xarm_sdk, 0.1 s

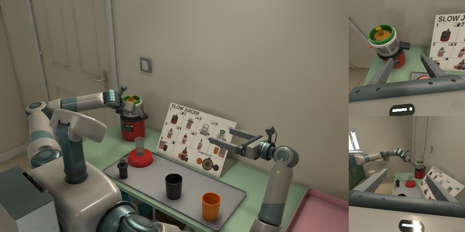R 616 -133 406, -3 100 -7, 99 2 -14, 128. L 692 514 250, 71 26 -65, 33 -94 -1, 90. Camera -309 -742 1057, 65 61 -46, 69 -73 1
right.set_servo_cartesian([616.2, -133.3, 406.0, -117.0, -80.9, 28.6])
right.set_gripper_position(850)
left.set_servo_cartesian([692.0, 514.4, 249.9, -179.5, -49.4, 19.1])
left.set_gripper_position(599)

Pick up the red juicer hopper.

right.set_servo_cartesian([616.1, -133.4, 405.8, -116.9, -81.0, 28.5])
left.set_servo_cartesian([664.1, 461.6, 212.2, -180.3, -48.9, 18.3])
left.set_gripper_position(615)
